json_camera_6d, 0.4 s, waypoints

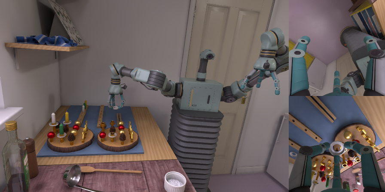R -189 67 1132, -8 96 27, 40 28 -87, 40, tips 0 -29 146, 27 15 147, -22 12 147. L 572 -41 880, -8 96 27, -100 -8 -1, 142, tips 0 82 147, 71 -41 147, -71 -41 147. Base. Camera 568, 8 -96 -27
{"right": {"position": [-0.189, 0.067, 1.132], "rotation": [0.912, -0.045, 0.409, 0.404, 0.279, -0.871], "gripper": 0.040, "thumb": [0.000, -0.029, 0.146], "index": [0.027, 0.015, 0.147], "middle": [-0.022, 0.012, 0.147]}, "left": {"position": [0.572, -0.041, 0.880], "rotation": [-0.010, 0.269, -0.963, -0.997, -0.079, -0.012], "gripper": 0.142, "thumb": [0.000, 0.082, 0.147], "index": [0.071, -0.041, 0.147], "middle": [-0.071, -0.041, 0.147]}, "base": [0.000, 0.000, 0.000]}

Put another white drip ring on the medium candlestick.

{"right": {"position": [-0.194, 0.107, 1.081], "rotation": [0.911, -0.043, 0.409, 0.405, 0.274, -0.872], "gripper": 0.025, "thumb": [0.000, -0.024, 0.145], "index": [0.019, 0.012, 0.144], "middle": [-0.013, 0.008, 0.144]}, "left": {"position": [0.572, -0.040, 0.880], "rotation": [-0.010, 0.269, -0.963, -0.997, -0.080, -0.012], "gripper": 0.142, "thumb": [0.000, 0.082, 0.147], "index": [0.071, -0.041, 0.147], "middle": [-0.071, -0.041, 0.147]}, "base": [0.000, 0.000, 0.000]}
